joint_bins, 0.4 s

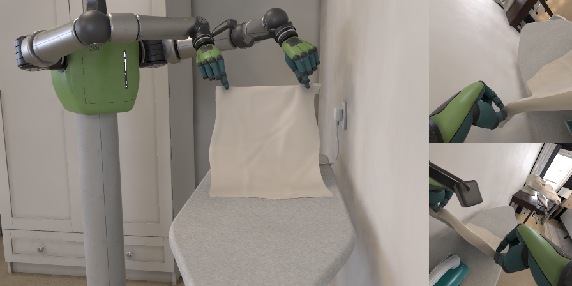R joints 100 -5 -89 83 55 -102 128, 563 144 1139, 28 21 -94, 77 -63 9, 0, tips 16 40 123, 16 54 124, 7 44 65, -10 42 58, -21 41 52. L joints 102 42 -97 73 78 -53 1, 740 285 1143, 23 26 -94, -87 49 -8, 0, tips 16 -40 124, 16 -55 125, 6 -45 65, -10 -42 58, -22 -41 53. Camera 1581 -724 1219, -76 62 -18, 63 78 -1

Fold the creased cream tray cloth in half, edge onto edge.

129 128 128 128 129 128 128 0 128 128 128 128 128 128 128 128 128 128 128 128 128 128 128 128 128 128 128 128 128 128 0 128 128 128 128 128 128 128 128 128 128 128 128 128 128 128
